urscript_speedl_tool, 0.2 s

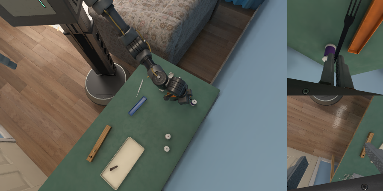R -526 372 253, 0 100 0, 100 0 -1, 110. L 201 801 260, 46 89 -1, 1 0 100, 6. Camera 1671, -7 94 34, 100 7 0

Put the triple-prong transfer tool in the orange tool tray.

speedl(in_tool([0.000, 0.000, 0.000, 0.00, 0.00, 0.00]), a=5) # right
rq_move(0) # right
speedl(in_tool([0.010, 0.081, 0.018, 0.00, 0.00, 0.00]), a=5) # left
rq_move(255) # left
